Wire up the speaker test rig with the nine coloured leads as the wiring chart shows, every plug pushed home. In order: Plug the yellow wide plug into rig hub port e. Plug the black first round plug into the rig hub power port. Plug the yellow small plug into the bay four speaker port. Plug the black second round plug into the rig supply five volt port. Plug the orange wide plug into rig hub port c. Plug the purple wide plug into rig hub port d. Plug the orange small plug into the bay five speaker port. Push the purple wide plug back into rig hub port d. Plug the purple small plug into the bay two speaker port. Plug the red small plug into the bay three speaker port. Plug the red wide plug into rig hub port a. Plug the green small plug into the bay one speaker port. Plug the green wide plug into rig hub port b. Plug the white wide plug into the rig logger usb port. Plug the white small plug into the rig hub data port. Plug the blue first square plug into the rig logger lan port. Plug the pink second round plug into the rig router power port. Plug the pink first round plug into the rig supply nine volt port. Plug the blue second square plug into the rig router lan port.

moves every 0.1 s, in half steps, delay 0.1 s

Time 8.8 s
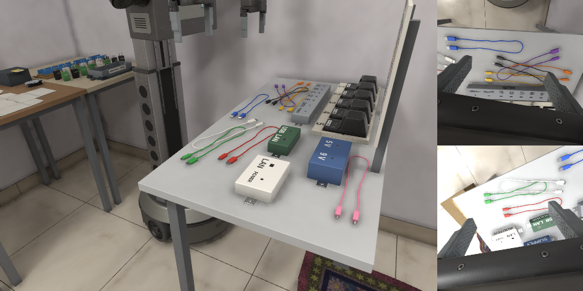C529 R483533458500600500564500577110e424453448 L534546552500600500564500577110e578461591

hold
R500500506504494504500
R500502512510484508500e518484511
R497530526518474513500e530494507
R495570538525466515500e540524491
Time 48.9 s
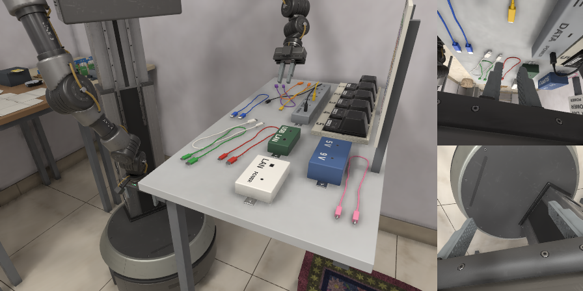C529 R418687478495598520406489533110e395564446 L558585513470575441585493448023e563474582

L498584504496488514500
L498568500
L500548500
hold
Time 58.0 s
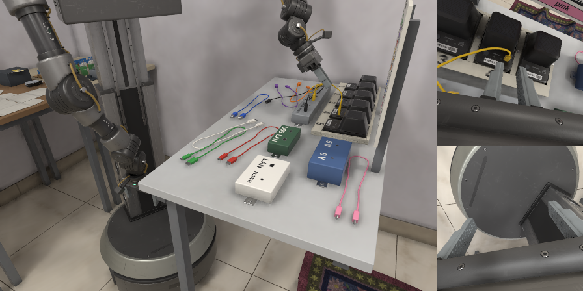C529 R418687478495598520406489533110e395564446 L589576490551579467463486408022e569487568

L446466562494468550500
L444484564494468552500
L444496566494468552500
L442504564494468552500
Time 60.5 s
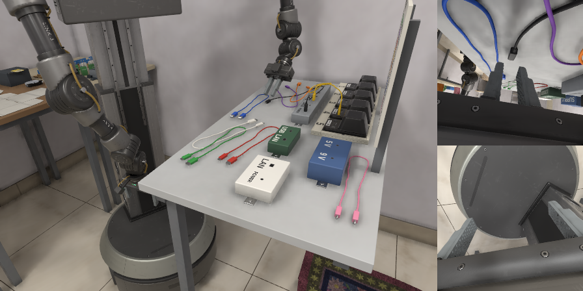C529 R418687478495598520406489533110e395564446 L549602534454571446576500435022e565488576

L496532498
L496528500500498498500
hold
L498506500
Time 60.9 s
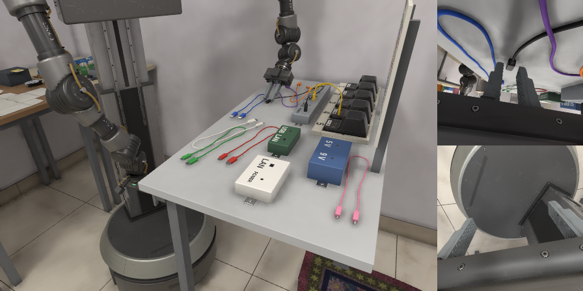C529 R418687478495598520406489533110e395564446 L548608534454571446576500436022e565493574

hold
L500500500500500500479
hold
hold
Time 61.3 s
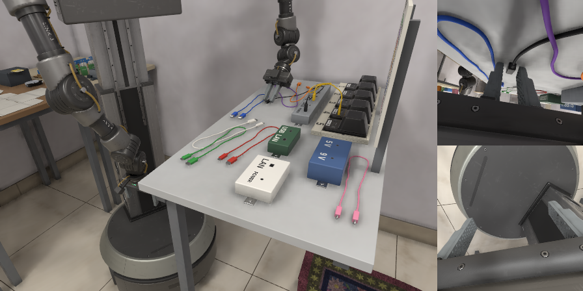C529 R418687478495598520406489533110e395564446 L548608534455571446577500436012e565493574

hold
hold
hold
L496470494498502500500
L487444486496504500500
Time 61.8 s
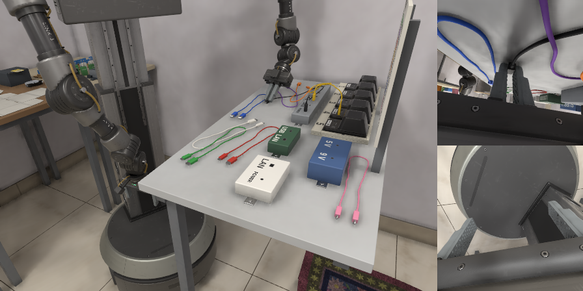C529 R418687478495598520406489533110e395565446 L548607533454571446576500435010e565492574

L465444463492508498500
L444468440488512496500
L435490422488512494500
L435504418490510494500
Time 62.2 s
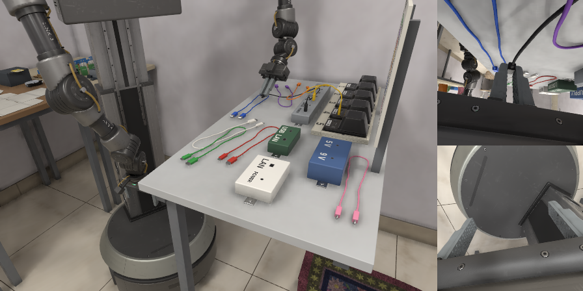C529 R418687478495598520406489533110e395564446 L541600525453569444573494431010e565487577

L439510416492510492500
L443508414494510488500
L449502410497508482500e511528462
L455496404499508478500
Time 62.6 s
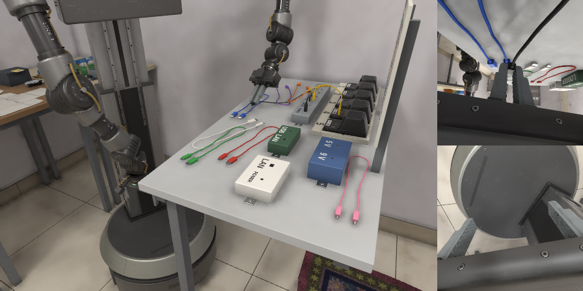C529 R418687478495598520406489533110e395564446 L528601506455570444566485427010e567494570

L470486401501508474500
L479480403501510470500
L492476402501512466500
L502472400499512462500
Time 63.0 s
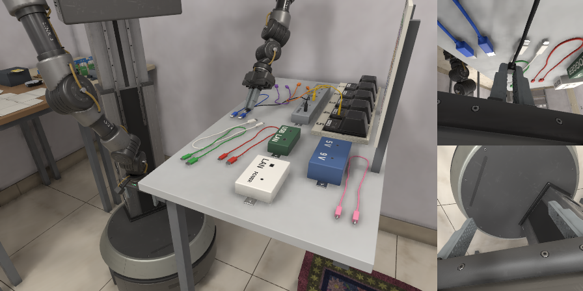C529 R418687478495598520406489533110e395565446 L524598487466578447557473423010e570498561

L514470400499514460500
L524470401497516460500
L533468403497518460500
L539466405497518462500e513496418
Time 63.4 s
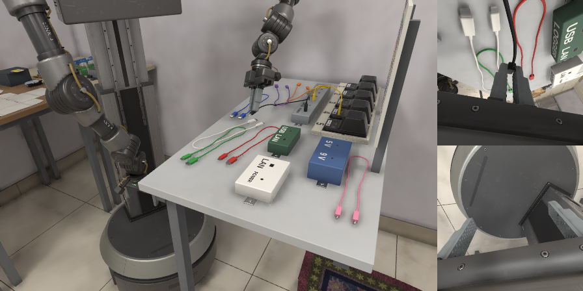C529 R418687478495598520406489533110e395565446 L527593470480584449542460418010e571500551

L545462410497518462500
L551462414499518462500
L557460420501518462500
L561458420501518462500
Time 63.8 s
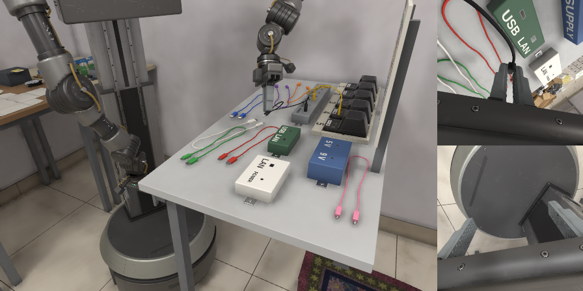C529 R418687478495598520406489533110e395564446 L538585451498586450517451415010e574498533

L563456424503518462500
L567456426507520462500e501466422
L571456428509520460500e497462420
L573462431511520458500e493464420
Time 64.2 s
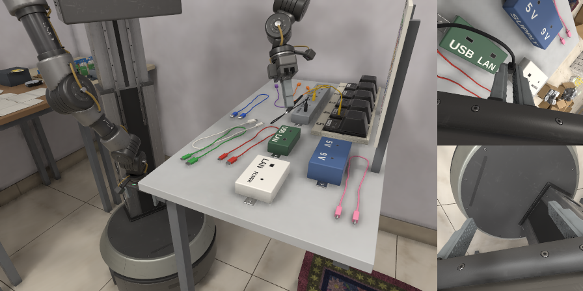C529 R418687478495598520406489533110e395564446 L549577438511587452495452412010e574494522

L570468434514518456500
L570476440516518453500
L562486448516518453500
L556500456518518453500
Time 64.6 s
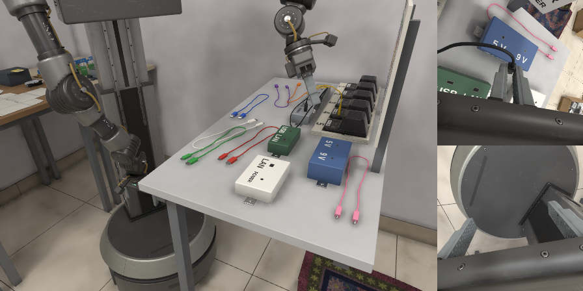C529 R418687478495598520406489533110e395564446 L563571425531585457471465411010e572488507

L549518466518516453500
L541534473518514453500
L531558485516512457500
L522576491513510464500e464544449
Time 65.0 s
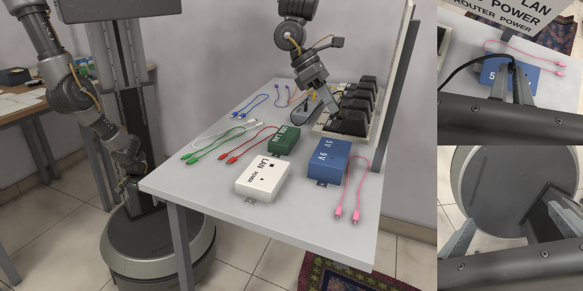C529 R418687478495598520406489533110e395564446 L573577418554575463453491412010e565491490

L514576499509506476500
L508560500504502488500
L502538502
hold
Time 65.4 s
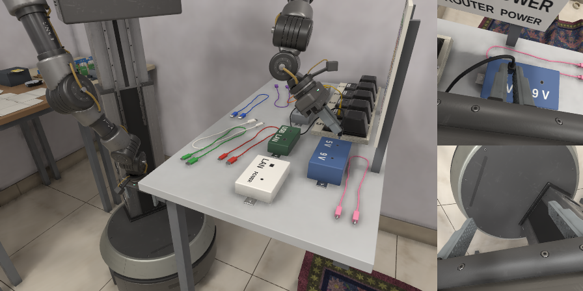C529 R418687478495598520406489533110e395564446 L576588418562571465450500413010e561497485

hold
hold
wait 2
L500502502
L500504502
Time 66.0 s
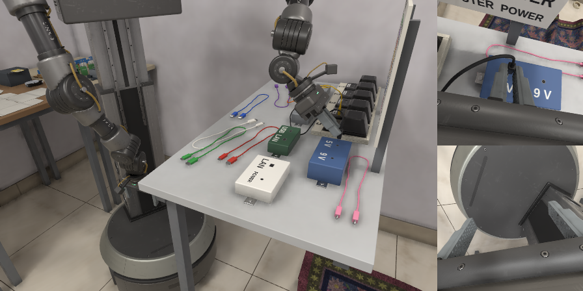C529 R418687478495598520406489533110e395564446 L576589418561571465450500413010e561499485

L500508504
L500510502
L500512500
L500510500
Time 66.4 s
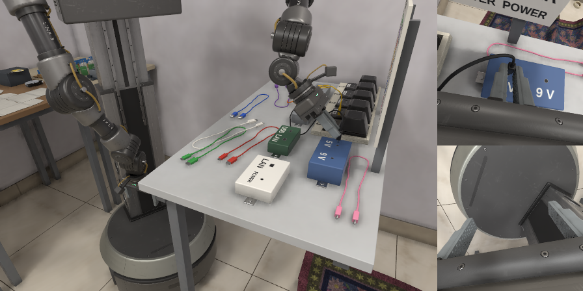C529 R418687478495598520406489533110e395564446 L576591418562571465450500413010e560500485

L498510500
L498510500
L500510500
L500514500
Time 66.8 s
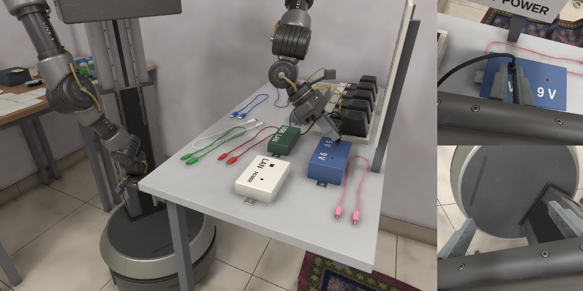C529 R418687478495598520406489533110e395564446 L575593418562570465450500413010e560501485

L500516500
L500518500
L500520500
L500522502
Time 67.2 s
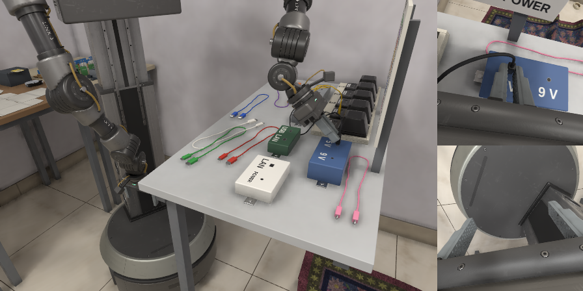C529 R418687478495598520406489533110e395564446 L575594418563569464451500413010e559502484

L500526502
L500524500
L502502500500500502500
L502502500502500502500
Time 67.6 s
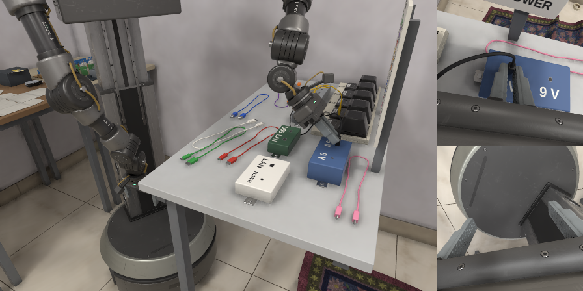C529 R417687478495598520406489533110e395564446 L575595418563569464451500413010e559502484

hold
hold
hold
hold
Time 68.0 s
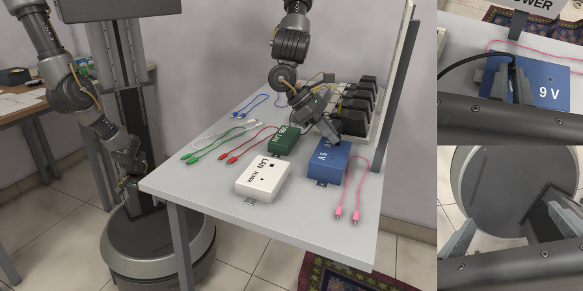C529 R418687478495598520406489533110e395564446 L575595418562570465450500413010e559502484

L500500500
hold
L500498500
hold
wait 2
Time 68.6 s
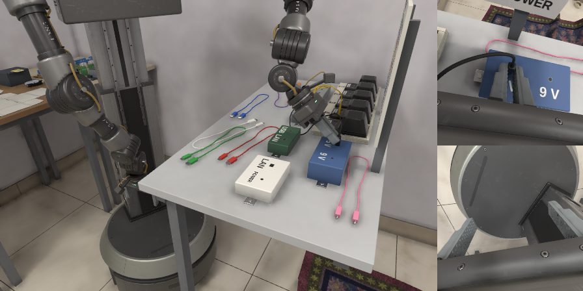C529 R418687478495598520406489533110e395564446 L575595418562570465450500413010e559502484

L500498502500500500510
hold
hold
hold
L498496500
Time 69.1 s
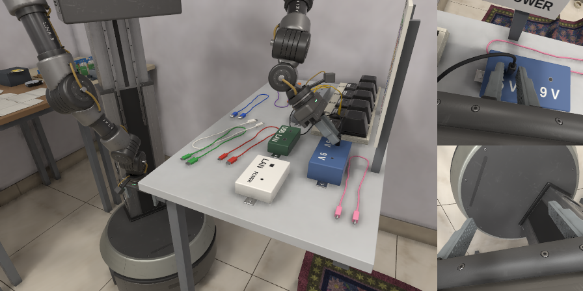C529 R418687478495598520406489533110e395564446 L576594418562570465450500413020e560502485

L488472506
L478442513502502502500
L467414525508508504500
L461402535514516506500e523440519
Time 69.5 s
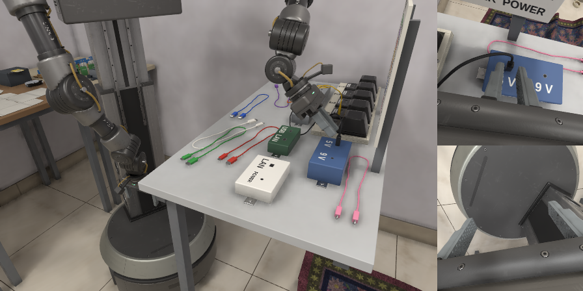C529 R418687478495598520406489533110e395564446 L572585420560572465449501414020e562497487

L458400551520524509500
L460406567520530511508
L467422585520536511500
L476436599518540511500
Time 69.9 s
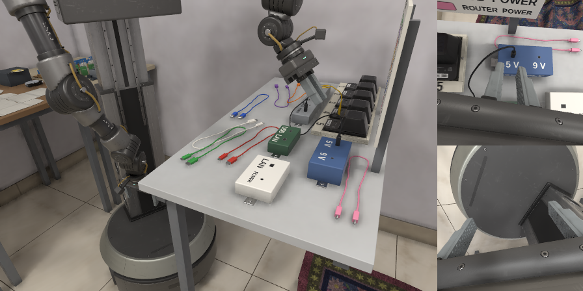C529 R418687478495598520406489533110e395564446 L564567432548579463433507426021e570484497

L484452612516542511500
L490464618514542510500
L496478620514542508500
L502486622514540506500
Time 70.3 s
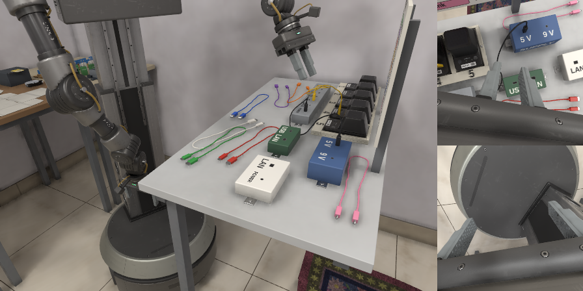C529 R418687478495598520406489533110e395564446 L561559454533585459415508449028e577479527

L506494624514538504500
L510498626514536502500
L513506627516534501500
L517508627518532499500
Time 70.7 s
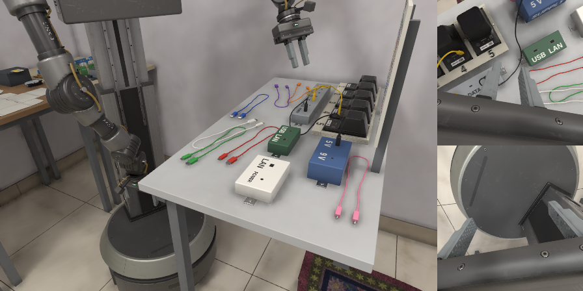C529 R418687478495598520406489533110e395564446 L563559479521590461405511472028e573478559

L520514623520528499500
L522516623522526497500
L526520623524522495500
L528522623526520493500e453498574
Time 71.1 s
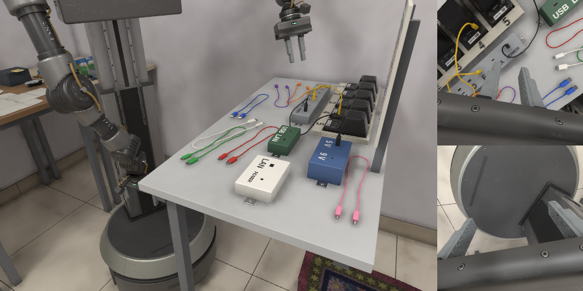C529 R418687478495598520406489533110e395564446 L567562503517594471402515491028e564477581

L528526625530518493500e460500561
L530528623532518493500e466500551
L532530623534516493500e471498537
L534532623536514493500
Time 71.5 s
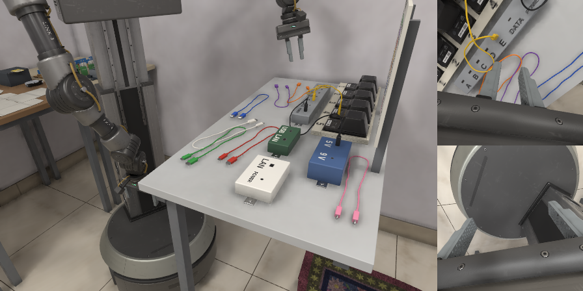C529 R418687478495598520406489533110e395564446 L573567527519598489402520507028e556477591

L536534621540512491500
L538536621542510492500
L538540621544510494500
L540542619546510494500
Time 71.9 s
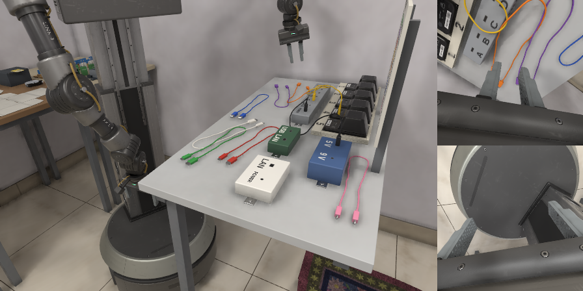C529 R418687478495598520406489533110e395564446 L580574551523596514404520520028e555475593

L540546617550510494500
L542548612550510496500
L544556608552510498500
L544562600554512498500
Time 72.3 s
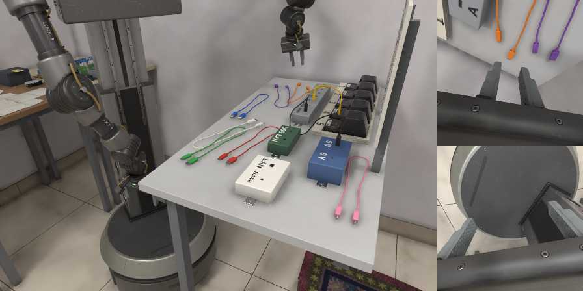C529 R418687478495598520406489533110e395564446 L588584574527586543406513533028e562478584

L541568580550514500500
L536572557542516503500
L523568531526512503500
L512556512512506502500
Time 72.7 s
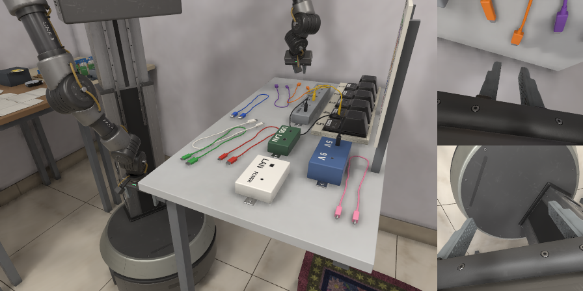C529 R418687478495598520406489533110e395564446 L595597587530572563410500543028e570489565

L502532500
L498514498
L498502498
hold
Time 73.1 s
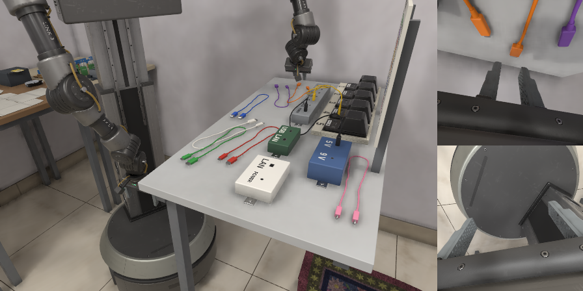C529 R418687478495598520406489533110e395564446 L595602588531571564410499544028e571493561

hold
L496516498500500498500e498516494
L490530496500498498500
L492538496
L496532496
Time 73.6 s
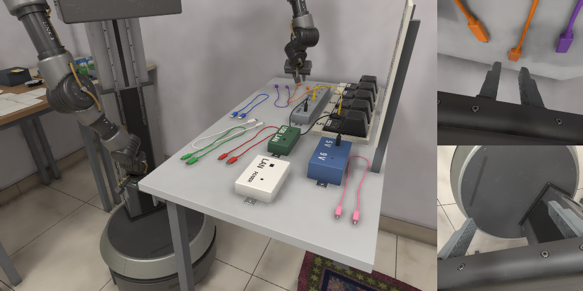C529 R418687478495598520406489533110e395564446 L594605587531570564410500543028e570497559

hold
L498506498
L500500500
L500500500500500500472
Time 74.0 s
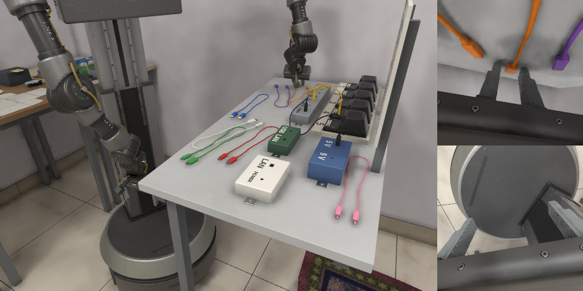C529 R418687478495598520406489533110e395564446 L594609587531570564410500543028e570499557

hold
hold
hold
hold
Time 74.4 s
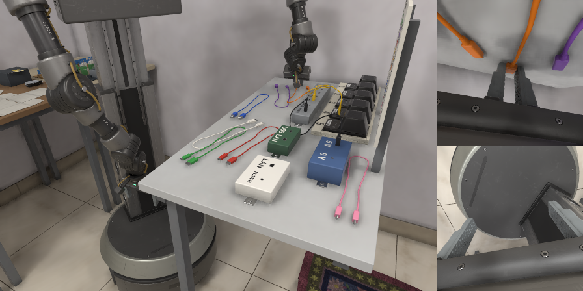C529 R418687478495598520406489533110e395564446 L594609587531570564410500543015e570499557

hold
L500476498492494498500
L498454494482488493500
L497444486468478491500
L493450476458472489500
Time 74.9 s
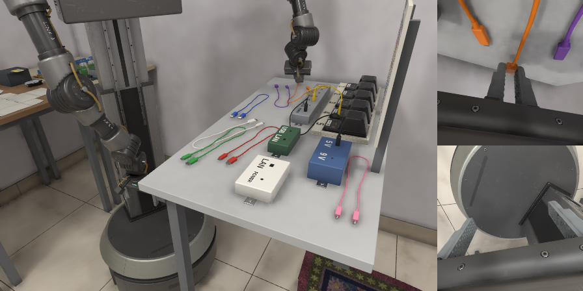C529 R418687478495598520406489533110e395564447 L594602585529576558407507536015e569490566

L495456464452468486500
L496462456452466486500
L496464448452466486500
L494466444452466486500
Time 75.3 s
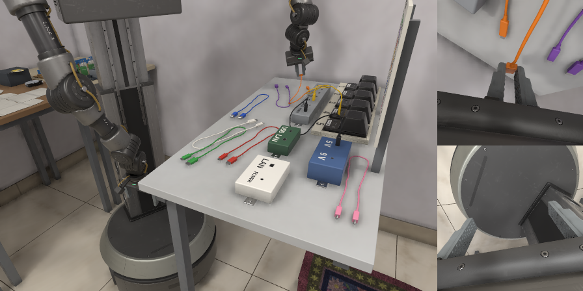C529 R418687478495598520406489533110e395564447 L593594577526589538403524509015e563478581

L494464440451466484500
L496464438451466484500e460470559
L496464434450466486500e458478555
L496466432450468486500
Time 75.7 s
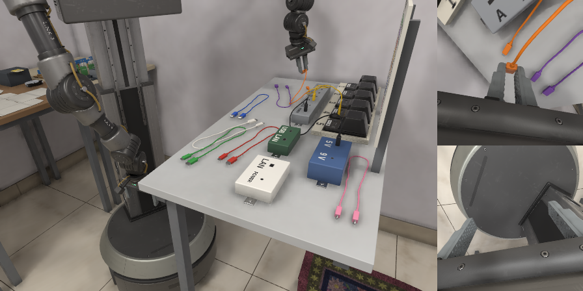C529 R418687478495598520406489533110e395564446 L592587565529595514408532477015e556472592

L498466432452468486500
L500466434452466486500
L502470434452466486500
L504474436451468484500
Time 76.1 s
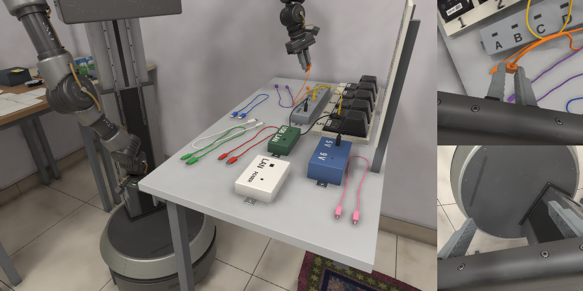C529 R418687478495598520406489533110e395564446 L592580552538592492420528448015e550470598

L508480438451468484500e477516525
L510490442451466484500
L514506444451466484500
L518524451454468486500e537528461
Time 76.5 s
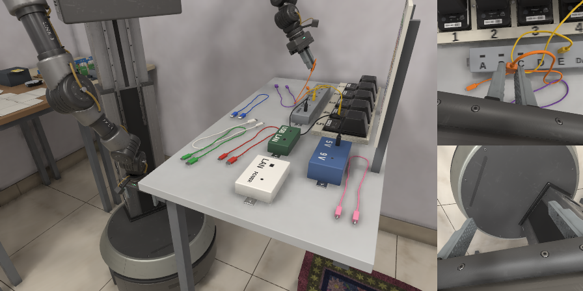C529 R418687478495598520406489533110e395564446 L594578540551581473437514424015e547474601

L525548461460474489500e573530419
L527566471470480491500e592540383
L523568481482488493500
L514554487
